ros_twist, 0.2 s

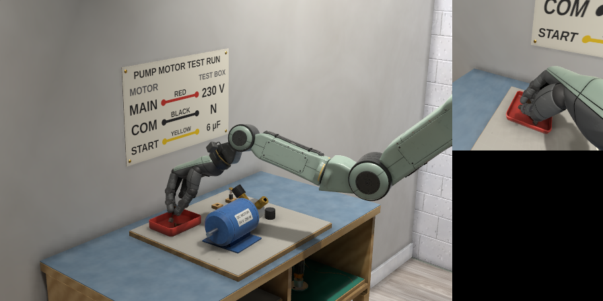R 857 96 76, 13 48 -87, 97 -26 0, 0, tips 20 48 148, 30 65 149, 8 67 149, -13 50 73. Base. Camera 37 1484 751, 42 -86 -30, -90 -44 0

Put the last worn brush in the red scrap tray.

twist: {linear: {x: -0.007, y: -0.031, z: -0.037}, angular: {x: 0.00, y: 0.00, z: 0.00}}
gripper: {position: 0.000}
thumb: {thumb_x: 0.000, thumb_y: 0.000, thumb_z: 0.000}
index: {index_x: 0.000, index_y: 0.000, index_z: 0.000}
middle: {middle_x: 0.000, middle_y: 0.000, middle_z: 0.000}
ring: {ring_x: 0.000, ring_y: 0.000, ring_z: 0.000}
cmd_vel: {linear: {x: 0.000, y: 0.000}, angular: {z: 0.00}}
